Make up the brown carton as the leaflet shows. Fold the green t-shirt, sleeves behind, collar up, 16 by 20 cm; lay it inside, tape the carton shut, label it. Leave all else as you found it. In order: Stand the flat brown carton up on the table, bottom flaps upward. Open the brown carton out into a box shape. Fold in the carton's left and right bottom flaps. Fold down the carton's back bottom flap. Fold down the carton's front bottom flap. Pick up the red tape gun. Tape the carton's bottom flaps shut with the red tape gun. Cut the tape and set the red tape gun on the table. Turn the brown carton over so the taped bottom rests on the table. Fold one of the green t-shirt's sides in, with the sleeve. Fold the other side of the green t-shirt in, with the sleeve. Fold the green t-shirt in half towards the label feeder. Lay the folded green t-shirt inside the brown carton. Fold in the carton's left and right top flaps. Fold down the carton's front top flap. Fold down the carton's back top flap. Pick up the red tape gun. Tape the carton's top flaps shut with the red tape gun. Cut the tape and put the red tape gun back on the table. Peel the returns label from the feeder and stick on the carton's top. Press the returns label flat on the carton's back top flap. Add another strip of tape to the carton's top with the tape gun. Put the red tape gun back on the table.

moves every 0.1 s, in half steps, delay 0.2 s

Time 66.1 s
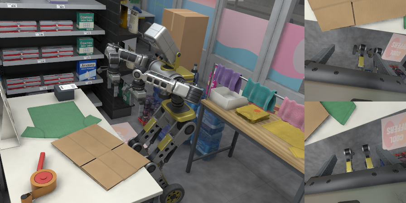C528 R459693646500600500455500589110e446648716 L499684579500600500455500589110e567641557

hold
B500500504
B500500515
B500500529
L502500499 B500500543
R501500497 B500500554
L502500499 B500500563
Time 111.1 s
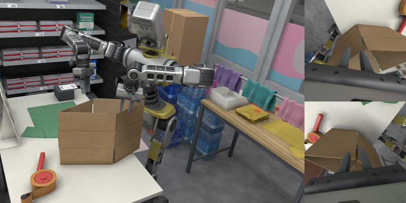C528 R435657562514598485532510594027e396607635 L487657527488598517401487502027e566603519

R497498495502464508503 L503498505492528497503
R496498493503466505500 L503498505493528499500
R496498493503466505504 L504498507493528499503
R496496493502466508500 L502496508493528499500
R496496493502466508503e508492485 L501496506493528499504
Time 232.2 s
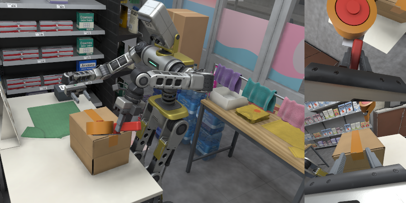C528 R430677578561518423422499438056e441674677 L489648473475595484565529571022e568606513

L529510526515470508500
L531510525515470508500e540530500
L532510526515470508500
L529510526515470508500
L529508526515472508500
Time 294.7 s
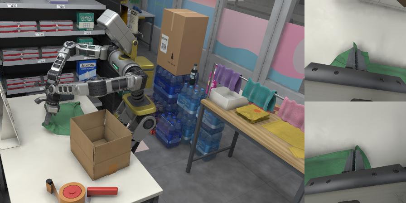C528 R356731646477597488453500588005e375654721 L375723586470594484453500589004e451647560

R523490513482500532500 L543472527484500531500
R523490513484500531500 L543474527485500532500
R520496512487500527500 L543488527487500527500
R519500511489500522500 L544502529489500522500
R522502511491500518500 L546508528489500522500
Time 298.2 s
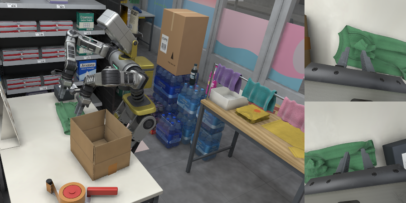C528 R377711646477597488453500588032e378635720 L414713599475596486453501588032e467629555

R497484481506500486500 L500486491511500483500
L501496497504500494500
hold
hold
R510510468502500499500 L516512501497500504500e504496500
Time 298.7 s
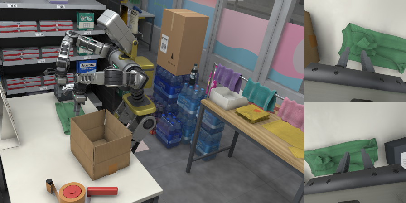C528 R376707642488599494453500588032e378635715 L414710597488599494453500588032e470629554

R522520433503500496500 L530524502496500506500
R528524418502500495500 L536526500496500506500
R527524421502500495500e512516415 L536526500496500506500
R525524422503500496500 L535526502496500506500e515522486
R525524422503502496500 L536528500496500506500e517534480
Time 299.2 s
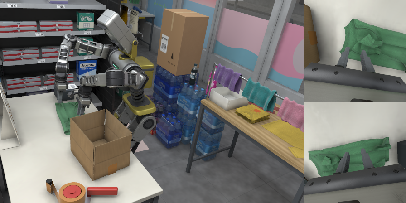C528 R381712626492600496453500588032e379638698 L421715597483598491453500588032e472630552

R527524421502502495500 L534526501497502508500e515534486
R527522421 L532524501496502506500e515534486
R531524425 L523520502497500504500e510532488
R538524429500500500500 L513516503499500503500e504526494
R540524432 L508516503499500503500
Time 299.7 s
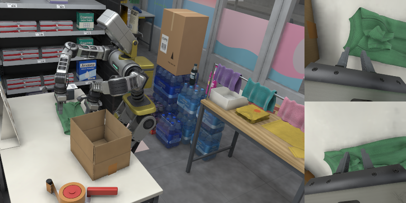C528 R389719605495600498454500589032e388646675 L430722597477597488454500589032e476639548

R540524432 L508516503
R541526432 L507514501
R539524435 L507514501498500501500
R523514461
R505504488 L501502502
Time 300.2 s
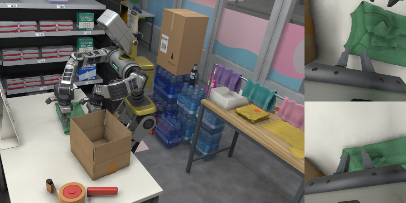C528 R401726586495600498454499589032e403655657 L432726598476596487454500589032e476643547

R497500499
hold
R500502500 L500502500
R499514503 L500514500503500501500e508522494
R500528504503498501500e500530500 L500528500505500502500e514540488
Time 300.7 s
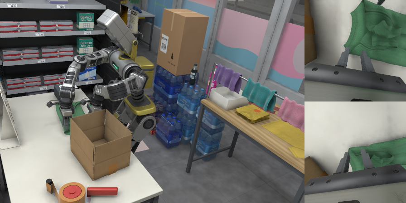C528 R402726584495600498454500589032e405656656 L432726598476596487454501589032e475643547

R502536504e504546500 L499534498505500502500e512538494
R501534502503500501500e507546501 L498532501505500502500
R499520503e504530500 L498518501
L500506500
hold
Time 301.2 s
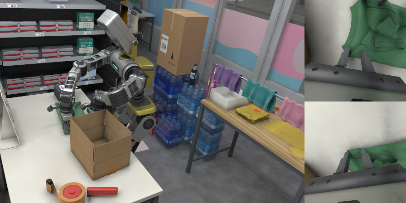C528 R402734585495600500453498588032e406665656 L432734598474596491454496589032e478651546

R500500500
hold
R500504500 L500502500
R500506500
R500506500 L500504500
R500506500 L500504500
R500508500 L500504500
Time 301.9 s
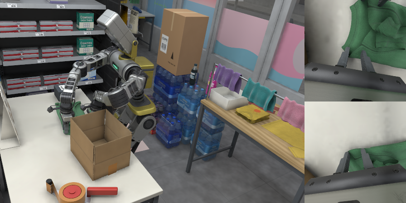C528 R402735585494600500453498588032e406666656 L432734598474596491454496589032e477651546

R500508500500500500492 L500502500500500500493
R500508500 L500502500
R500510500500500500496 L499504498
R500508500500500500503
R500508500499500498496 L499502498500500500497
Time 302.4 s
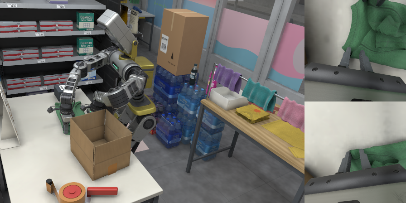C528 R401735585494600500454497588025e407666656 L432735598474596491454496589025e477652546

hold
L497504499
R500508500500500500493
R500508500500500500504
R500508500 L499504498
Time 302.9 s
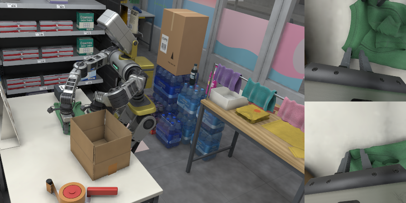C528 R402735585494600500453497588026e407666656 L432735598474596491454496589022e477652546

R500508500499500498496 L499504498500500500494
hold
hold
hold
R500508500500500500494 L501504497500500500496
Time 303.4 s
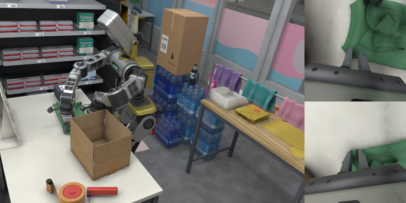C528 R401735585494600500453497588018e407666656 L432735598474596491454496589017e477652546

hold
R501508497500500500497 L499506498499498498496
hold
R500508500499500498497 L501504497500500500497
hold
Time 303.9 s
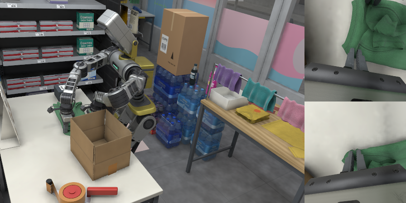C528 R401735585494600500453497588009e407666656 L432735598474596491453496588008e477652546

hold
R500506500 L500506500
hold
R500508500
hold
hold
L502504499
hold
hold
L499506498
hold
L502504499
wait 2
L499506498
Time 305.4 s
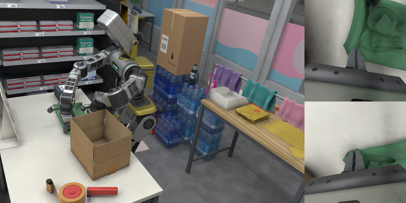C528 R402735585494600500453498588005e407666656 L432735598474596491454496589003e477652546

hold
hold
L502504499
hold
L499506498
R500506500
hold
R500508500 L502504499
hold
hold
hold
L499506498
hold
L502504499
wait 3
R500506500 L499506498
hold
R500508500 L502504499
hold
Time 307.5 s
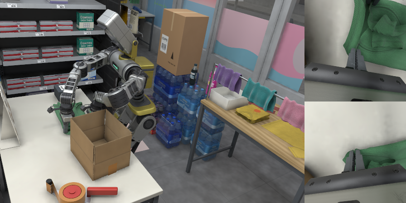C528 R402735585494600500453498588005e407666656 L432735598474596491454496589003e477652546

hold
hold
L499506498
hold
hold
L502504499
hold
L499506498
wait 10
R498492505498500496500e486516512 L498490505497500495500
R496476509497502495500 L497476511494500492500
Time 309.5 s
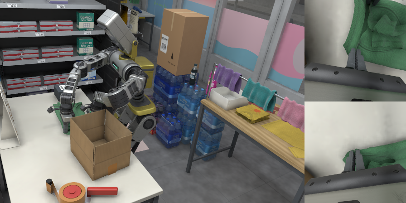C528 R402735585494600500453498588005e407666656 L432735598474596491454496589003e477652546

R488468515 L491468518495500494500
R489466519 L490466521
R490466521 L490468521
R489468519 L489468522
R489468519 L489468522
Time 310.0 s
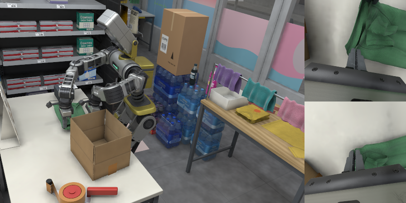C528 R400727590497600499454500589004e399665662 L430727603478597488453500589003e470647549

R490468521 L489468522
R490468523 L488468524
R487470527 L485468528
R485468528 L484468531
R485468528 L484470531
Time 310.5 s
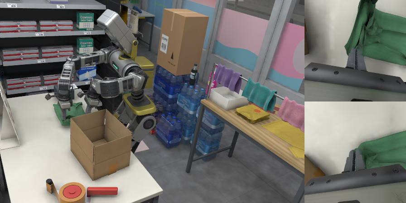C528 R396718596497600498454500589004e392660668 L426718609478597488454501589003e464641553

R487468527 L486470530
R486470530 L484470531
R483474533 L483472536e470476529
R483478536 L482476539e467478533
R482480539 L480480540e467484533
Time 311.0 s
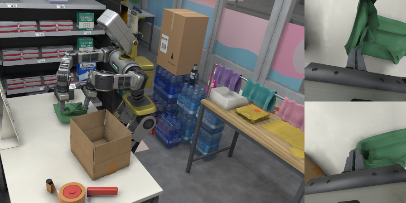C528 R392710604497600498454500589004e386655677 L422709618478597488453500589003e456636559

R482480539 L480480540
R481478537 L481480541
R481480537 L481482541
R483494536499500498500 L481494537
R485506532 L482506534497500499500
